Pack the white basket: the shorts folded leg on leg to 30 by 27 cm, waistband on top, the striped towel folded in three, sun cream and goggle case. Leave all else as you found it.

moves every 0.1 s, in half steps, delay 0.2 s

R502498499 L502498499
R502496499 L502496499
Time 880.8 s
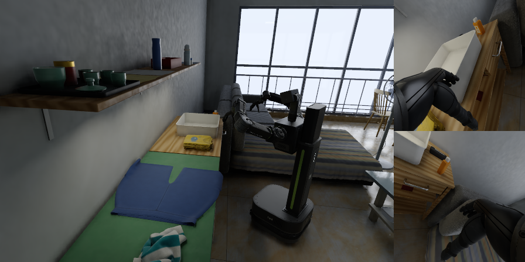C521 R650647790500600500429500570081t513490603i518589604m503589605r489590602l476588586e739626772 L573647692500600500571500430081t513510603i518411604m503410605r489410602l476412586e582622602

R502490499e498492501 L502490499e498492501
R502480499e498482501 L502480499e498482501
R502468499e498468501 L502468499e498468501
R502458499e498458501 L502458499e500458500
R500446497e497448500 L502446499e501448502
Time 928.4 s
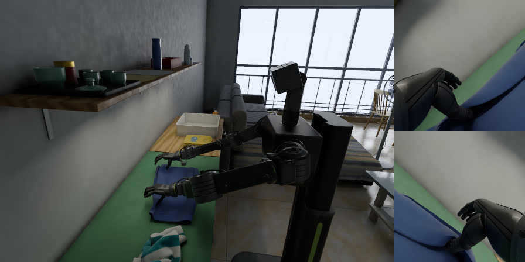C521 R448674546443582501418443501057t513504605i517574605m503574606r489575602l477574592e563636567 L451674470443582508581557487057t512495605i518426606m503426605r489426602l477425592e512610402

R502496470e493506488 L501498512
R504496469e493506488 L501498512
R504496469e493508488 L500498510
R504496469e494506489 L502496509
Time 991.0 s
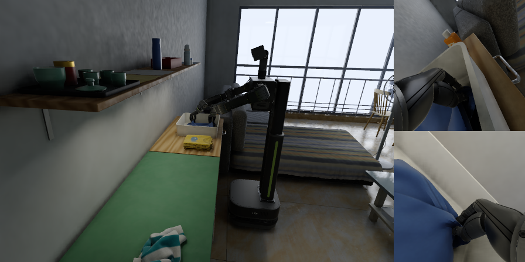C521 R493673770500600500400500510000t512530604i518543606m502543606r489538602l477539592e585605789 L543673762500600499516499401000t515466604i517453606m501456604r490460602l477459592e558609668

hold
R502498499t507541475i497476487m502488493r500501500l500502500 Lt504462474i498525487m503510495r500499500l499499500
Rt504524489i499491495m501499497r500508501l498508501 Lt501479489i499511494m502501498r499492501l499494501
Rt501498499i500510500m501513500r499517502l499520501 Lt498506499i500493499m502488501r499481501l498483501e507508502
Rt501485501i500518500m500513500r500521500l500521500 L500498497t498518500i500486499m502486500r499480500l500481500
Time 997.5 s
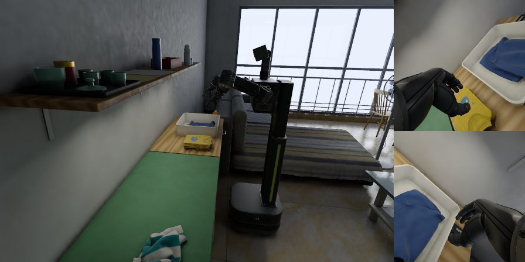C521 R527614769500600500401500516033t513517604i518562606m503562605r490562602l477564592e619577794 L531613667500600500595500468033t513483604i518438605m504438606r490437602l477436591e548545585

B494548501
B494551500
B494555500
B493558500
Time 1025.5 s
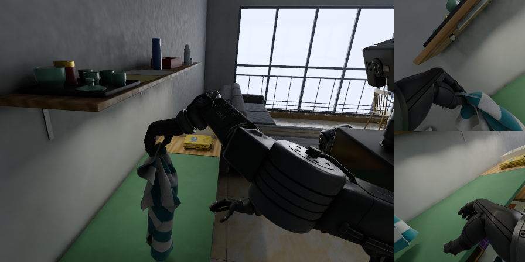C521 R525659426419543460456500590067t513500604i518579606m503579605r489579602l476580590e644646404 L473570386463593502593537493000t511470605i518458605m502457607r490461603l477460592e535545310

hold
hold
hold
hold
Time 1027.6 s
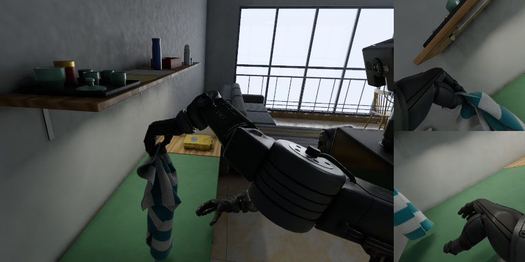C521 R511659420433542439433499574067t513500604i518579606m503579605r489579602l476580590e631647434 L473570386463593502593537493000t511470605i518458605m502457607r490461603l477460592e535545310

R473500495502482499500
hold
hold
hold
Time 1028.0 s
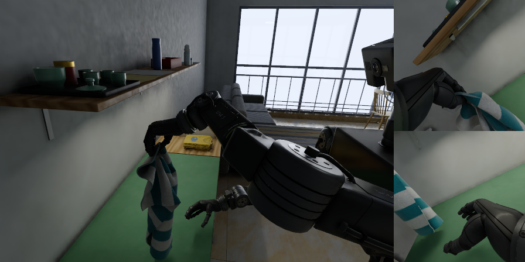C521 R502660418445542428421500561067t513500604i518579606m503579605r489579602l476580590e619642450 L473570386463593502593537493000t511470605i518458605m502457607r490461603l477460592e535545310

hold
R498500497500498500500t500503500i500498500m500497500r500496500l500498501
R493502495500496500500t500509500i500493500m500492500r500491500l501492502
R487504490500494500500t500512500i500489500m500488500r500487500l501489502
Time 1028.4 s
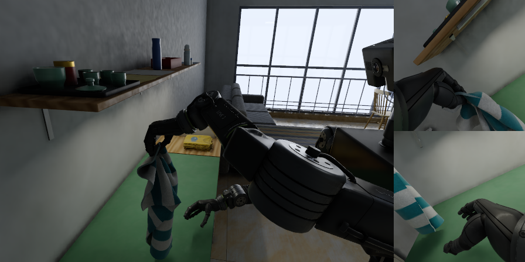C521 R502660418446543427420500560067t513500604i518579606m503579605r489579602l476580590e618641451 L473569386463593502593537493000t511470605i518458605m502457607r490461603l477460592e535545310

R482506486500490500500t500512500i500489500m500488500r500488500l500489501
R478508482500488500500t500511500i500489500m500488500r500488500l500488500
R475510481500486500500t500503500i500495500m500498500r500496500l500495500
R474510480500486500500t500511498i500494499m500497499r500496500l500496500
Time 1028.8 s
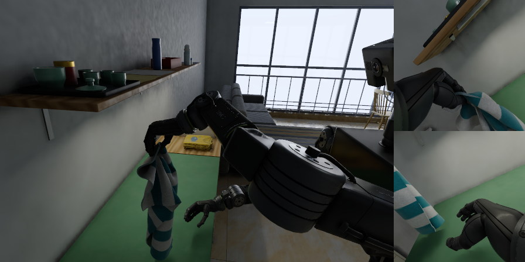C521 R500661417448542426418500557045t513510605i518569606m503568606r490567602l477569592e615640453 L473570386463593502593537493000t511470605i518458605m502457607r490461603l477460592e535545310

R473510478500486500500t499500500i500497500m500497500
R473510478500484500500t500503500i500496500m500495500r500497500l500498500
R473510478500484500500t501511498i500493499m500496499l500498500
R473508478501484502500t503529490i499484495m500493497
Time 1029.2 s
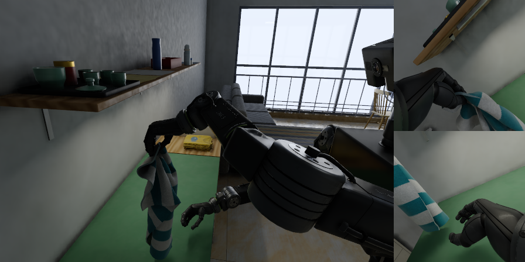C521 R497662414453542422414500552031t513519604i518562605m503563605r490561602l477563592e608637457 L473570386463593502593537493000t511470605i518458605m502457607r490461603l477460592e535545310

R474508477500486500500t500501500i500499500m500499500
R476508476500484500500t499490502i500505501m500501501
R476508476502484499500
R475508474502484499500t499492502i500504501
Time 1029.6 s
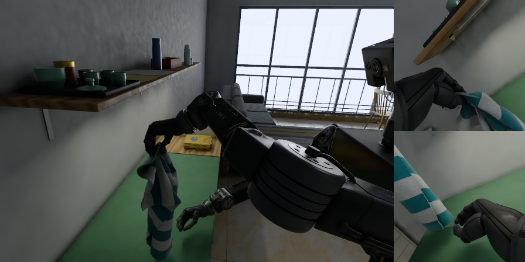C521 R492664410460542418410500543004t514537600i517550603m503556603r490559602l477561592e599632461 L473570386463593502593537493000t511470605i518458605m502457607r490461603l477460592e535545310

R474508477502484499500
R473508478502484499500
R472508481503482500500
R471508479503482500500
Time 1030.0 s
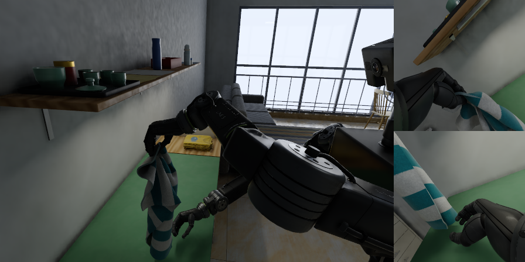C521 R488666406468542415407500536026t512520604i518559605m503558605r490559602l477561592e587623464 L473570386463593502593537493000t511470605i518458605m502457607r490461603l477460592e535545310

R471506479503482500500
R476504476502484499500
R479502473502486499500
R486502470502490499500
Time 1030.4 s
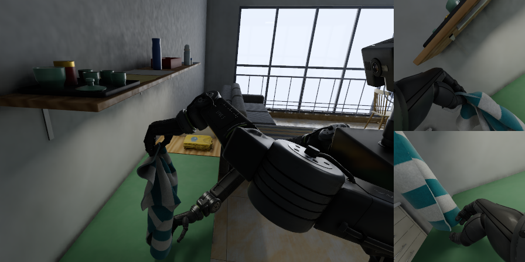C521 R484667403474542413404500528026t512520605i518559605m503558605r490559602l477561592e573611462 L473570386463593502593537493000t511470605i518458605m502457607r490461603l477460592e535545310

R493502465
R499500463
R502500460
R504498463
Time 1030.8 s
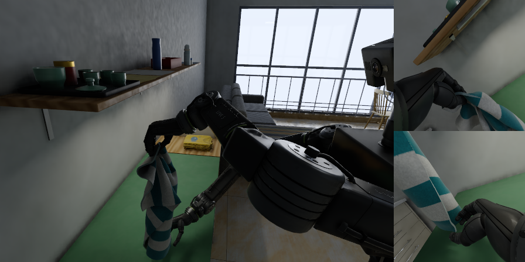C521 R480668399481542411402500521026t512520605i518559605m503558605r490559602l477561592e566608457 L473570386463593502593537493000t511470605i518458605m502457607r490461603l477460592e535545310

R505498468
R506498472
R505500478
R506498485
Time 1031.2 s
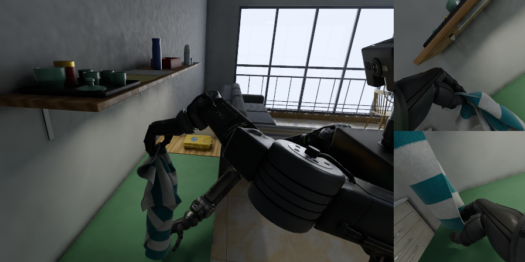C521 R480668393481542411402500520026t512520605i518559605m503558605r490559602l477561592e566610455 L473570386463593502593537493000t511470605i518458605m502457607r490461603l477460592e535545310

hold
hold
hold
hold
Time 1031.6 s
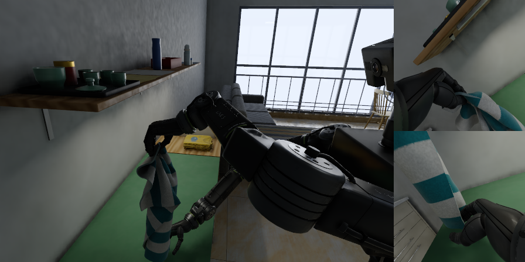C521 R480668391482542411402500520026t512520605i518559605m503558605r490559602l477561592e567611454 L473570386463593502593537493000t511470605i518458605m502457607r490461603l477460592e535545310

hold
hold
hold
hold
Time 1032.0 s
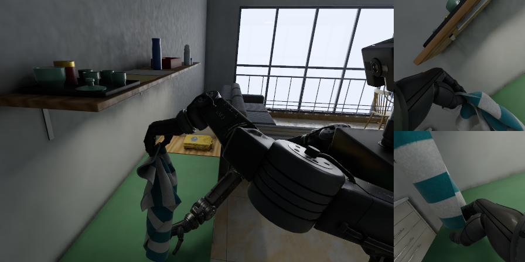C521 R481669391481542411402500520026t512520605i518559605m503558605r490559602l477561592e567611455 L473570386463593502593537493000t511470605i518458605m502457607r490461603l477460592e535545310

hold
hold
hold
hold
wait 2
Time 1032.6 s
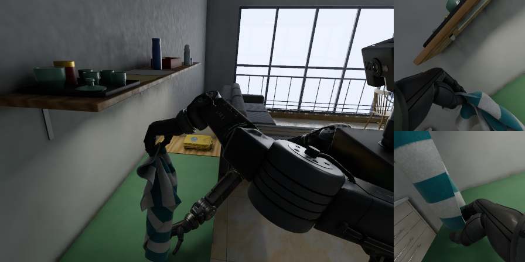C521 R481669391481542411402500520026t512520605i518559605m503558605r490559602l477561592e567611455 L473570386463593502593537493000t511470605i518458605m502457607r490461603l477460592e535545310

hold
hold
hold
hold
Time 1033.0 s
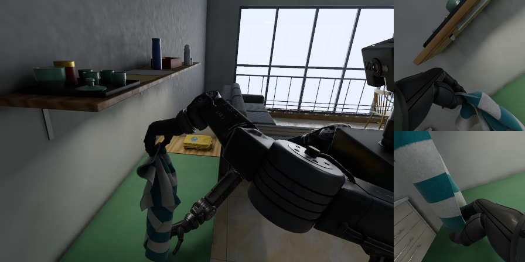C521 R481669391481542411402500520026t512520605i518559605m503558605r490559602l477561592e567611455 L473570386463593502593537493000t511470605i518458605m502457607r490461603l477460592e535545310

hold
Rt500504500i500497500m500498500r500498500l500497500
R502498499t500506500i500494500m500496500r500495500l500495500
R500498497t500506500m500496500l500495500
Rt500505500i500494500m500496500r500495500l500495500
Rt500505500i500494500m500496500r500495500l500495500
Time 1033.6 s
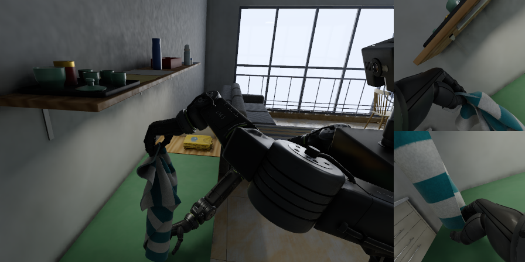C521 R480669391481542411402500520019t512524605i518555606m503556605r490556602l477557592e567611455 L473570386463593502593537493000t511470605i518458605m502457607r490461603l477460592e535545310

Rt500505500i500494500m500496500r500495500l500494500
Rt500505500i500494500m500495500r500495500l500494500
Rt500505500i500494500m500495500r500495500l500494500
Rt500505500i500494499m500495500r500495500l500494500
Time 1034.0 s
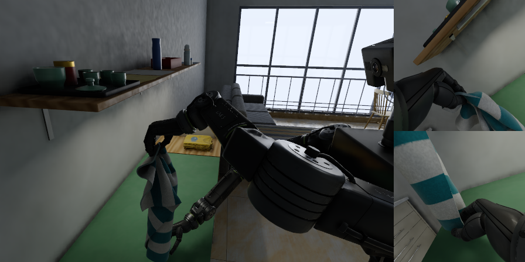C521 R480669390482542411402500520007t513530605i518548606m503551605r490550602l477551592e566611454 L473570386463593502593537493000t511470605i518458605m502457607r490461603l477460592e535545310

Rt500506500i500493498m500495500r500495500l500494500
R502498499t500507499i500493498m500495500r500495500l500494500
Rt500504499m500494500r500495500
R500498500i499497499m500493499r500495500
